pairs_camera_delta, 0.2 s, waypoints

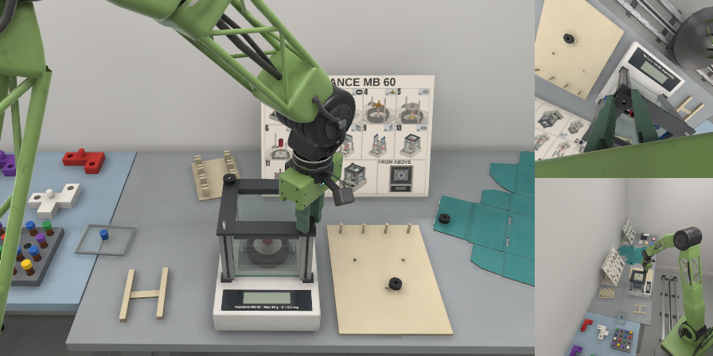R 74 85 853, 2 77 64, -67 48 -57, 24. Base. Camera 814, -1 -77 -64

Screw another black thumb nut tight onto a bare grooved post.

position x=+0 y=+0 z=+1 rotation rx=+0.8 ry=+29.5 rz=+24.5 grip=-8 | base forward=+0 left=+0 turn_left=+0.0
